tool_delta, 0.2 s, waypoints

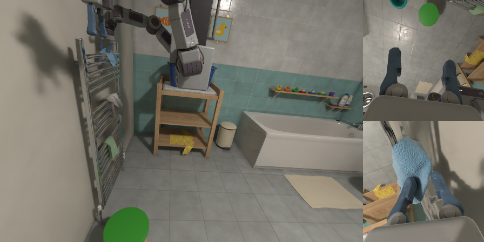R -487 49 1089, -27 96 -2, -96 -27 -5, 26. L -253 -20 528, 0 100 0, -9 0 100, 72. Base. Camera 1303, 5 41 91, 99 -12 0

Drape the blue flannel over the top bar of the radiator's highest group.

R499502491
